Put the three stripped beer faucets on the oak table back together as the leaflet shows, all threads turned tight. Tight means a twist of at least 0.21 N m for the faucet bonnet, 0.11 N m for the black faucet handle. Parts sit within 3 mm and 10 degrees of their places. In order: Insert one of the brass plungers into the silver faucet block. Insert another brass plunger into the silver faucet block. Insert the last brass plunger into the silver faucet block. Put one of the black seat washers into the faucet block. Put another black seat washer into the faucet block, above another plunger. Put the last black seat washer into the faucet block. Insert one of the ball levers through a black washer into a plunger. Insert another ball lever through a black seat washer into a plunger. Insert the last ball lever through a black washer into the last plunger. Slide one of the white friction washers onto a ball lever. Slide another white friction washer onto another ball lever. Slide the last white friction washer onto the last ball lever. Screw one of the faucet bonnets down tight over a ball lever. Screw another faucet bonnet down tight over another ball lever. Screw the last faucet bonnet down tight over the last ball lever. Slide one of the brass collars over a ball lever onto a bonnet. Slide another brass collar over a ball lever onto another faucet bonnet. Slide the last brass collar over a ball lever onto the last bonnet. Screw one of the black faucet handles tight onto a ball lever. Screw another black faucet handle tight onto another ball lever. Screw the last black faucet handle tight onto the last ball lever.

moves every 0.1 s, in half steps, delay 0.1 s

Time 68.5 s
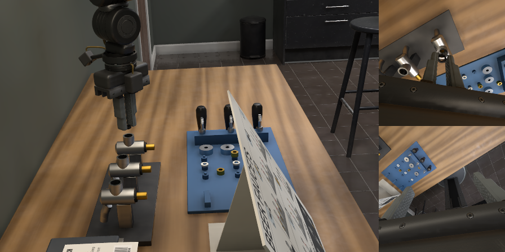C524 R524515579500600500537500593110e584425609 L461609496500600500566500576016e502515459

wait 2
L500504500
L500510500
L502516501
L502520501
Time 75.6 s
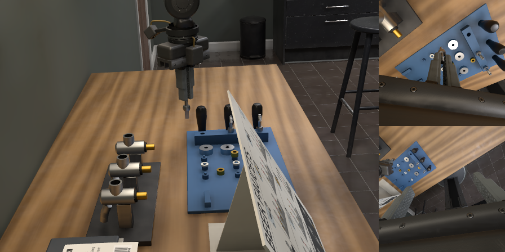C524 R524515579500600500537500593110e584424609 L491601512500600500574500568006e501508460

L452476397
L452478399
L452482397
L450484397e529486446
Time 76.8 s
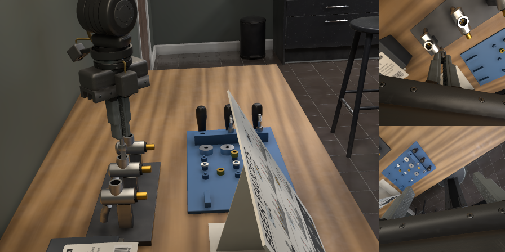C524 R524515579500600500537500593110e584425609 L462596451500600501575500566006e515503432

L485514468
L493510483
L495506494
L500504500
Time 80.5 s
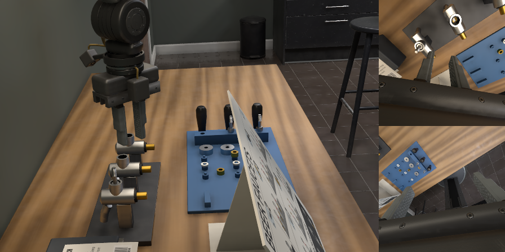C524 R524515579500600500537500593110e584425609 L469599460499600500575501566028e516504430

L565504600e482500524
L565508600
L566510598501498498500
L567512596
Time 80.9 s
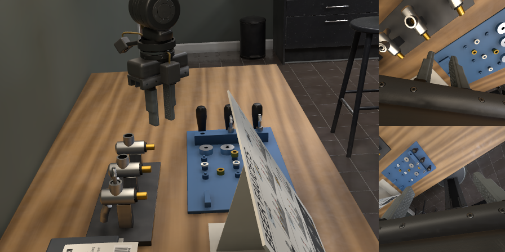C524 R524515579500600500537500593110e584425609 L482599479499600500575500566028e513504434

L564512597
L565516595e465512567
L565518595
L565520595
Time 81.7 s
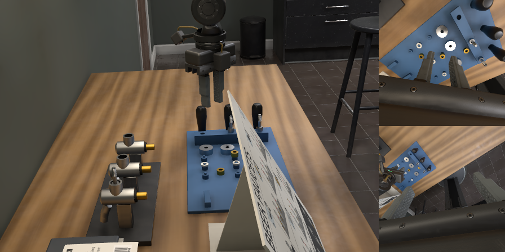C524 R524515580500600500537500593110e584425609 L508607518500600500574500567028e500513464

L540532561e492526573
L529528542
L520524529
L512516516
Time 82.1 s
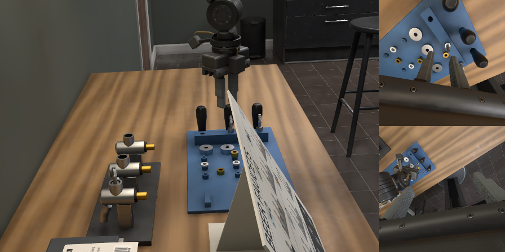C524 R524515580500600500537500593110e584425609 L517613531500600500574500567028e499519479

L506510506
L502504501
hold
hold
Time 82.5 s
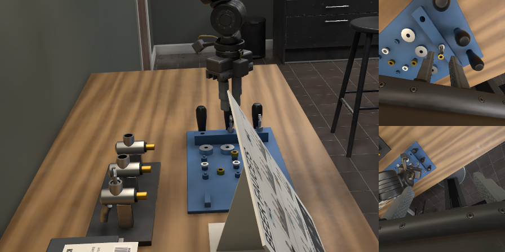C524 R524515580500600500537500593110e584425609 L518616533500600500574500567028e499521482

L500506500
L500514500
L500524500
L500530500
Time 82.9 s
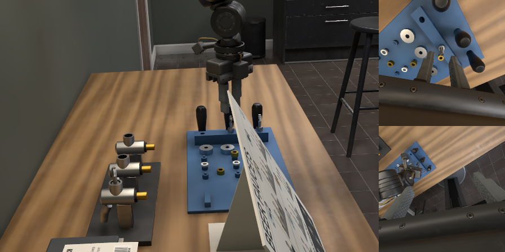C524 R524515580500600500537500593110e584425609 L518618533500600500574500567028e499522481

L500530500
L500526500
L500520500
L500514500
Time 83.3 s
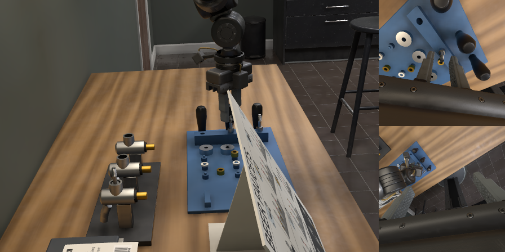C524 R524515580500600500537500593110e584425609 L518624533501600500574500567028e500526482

hold
hold
hold
L500500500500500500472
hold
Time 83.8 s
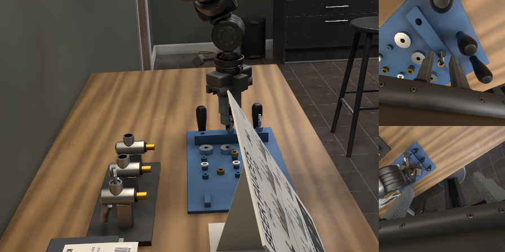C524 R524515580500600500537500593110e584425609 L518625533500600500574500567028e500528482

hold
L502500501
hold
hold
hold
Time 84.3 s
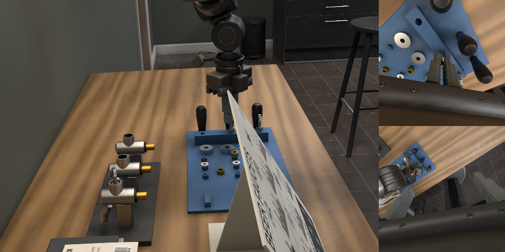C524 R524515580500600500537500593110e584425609 L518625533500600500574500567006e500528482

hold
L500486500
L500472500
L498448499
L497430497
L483424482e490438478
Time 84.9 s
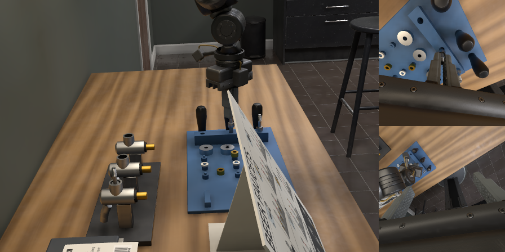C524 R524515580500600500537500593110e584425609 L518618533500600500574500567006e499522481

L466432462e492424458
L447442442e499424435
L435450427e508434421
L428458421
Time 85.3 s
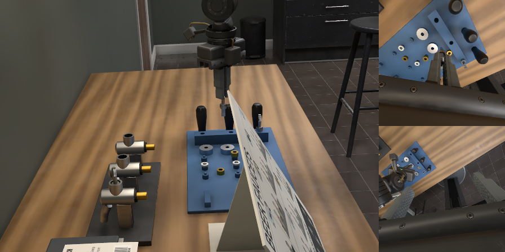C524 R524515580500600500537500593110e584425609 L512606526500600500574500567006e498510473

L423464417
L423472417
L423476417
L422480419499502502500
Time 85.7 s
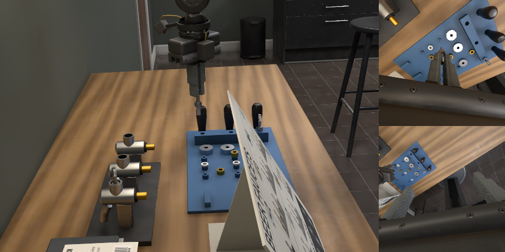C524 R524515579500600500537500593110e584425609 L497598510501600500574499567006e502503456

L423482417e523480453
L422486415
L421490417
L424498420
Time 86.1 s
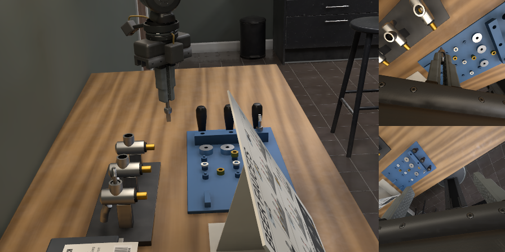C524 R524515580500600500537500593110e584425609 L481595493500600501575499566006e507499445

L429504424
L439512433
L450514447
L464516462
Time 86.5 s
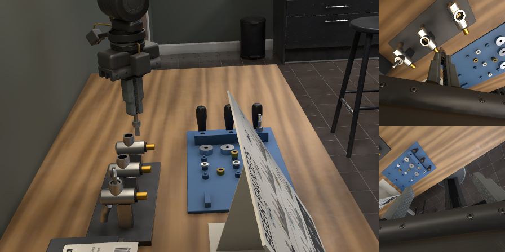C524 R524515579500600500537500593110e584425609 L466595477501600501575499566006e509500442

L474514475
L488512486
L495506494
L500504500
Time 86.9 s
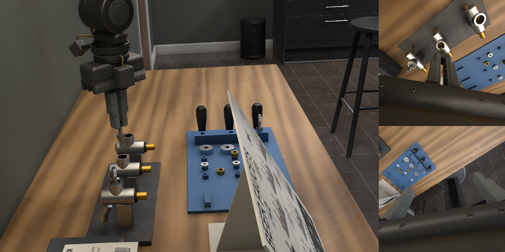C524 R524515579500600500537500593110e584425609 L461598471500600500575500566006e508502443

hold
L499500502
hold
hold
L500506500
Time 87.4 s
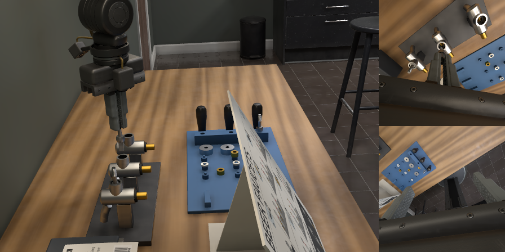C524 R524515580500600500537500593110e584425609 L460599471500600500575500566006e508503443

L502514501
L502520501
L500524500
L500528500
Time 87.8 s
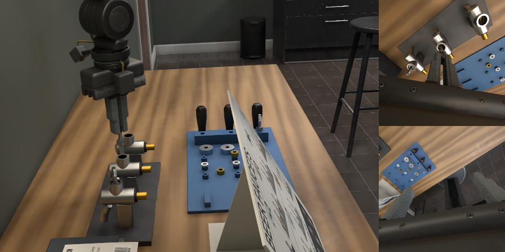C524 R524515580500600500537500593110e584425609 L460602471500600500575500566006e507505444

L500532500
L502530501
L500526500
L502520501
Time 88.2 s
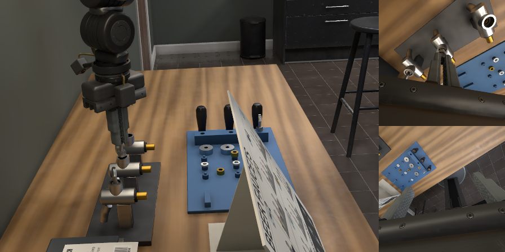C524 R524515580500600500537500593110e584425609 L460607471500600500575500566006e507508445

L500512500
L500506500
hold
hold
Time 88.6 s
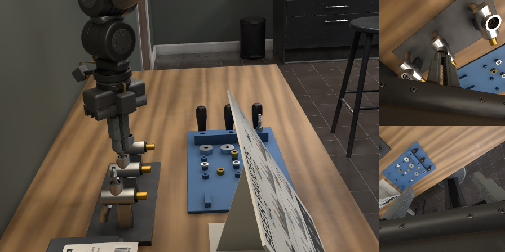C524 R524515580500600500537500593110e584425609 L460611471500600500575500566006e507509446

L502500501500500500514
hold
hold
hold
